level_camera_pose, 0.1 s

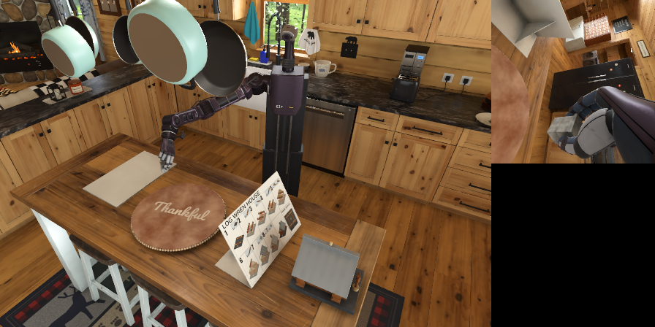R -371 801 1128, -44 84 -31, 44 -10 -89, 22, tips 13 23 105, 20 57 105, 5 57 105, -8 36 47, -18 35 43. Base. Camera 2043, -1 58 82, 100 1 0
R407700532456584469544490411022t500500500i500500500m500500500r500500500l500500500 B500500500

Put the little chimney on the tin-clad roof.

R409699535455584469544490411007t501513496i499493498m500494498l500499501 B512555551
